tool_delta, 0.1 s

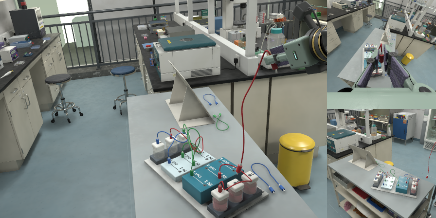R 238 194 671, -27 37 89, 92 -19 36, 11. Base. Camera 750, -3 41 91, 100 8 0

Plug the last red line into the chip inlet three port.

R500500500500500500497 B494477519
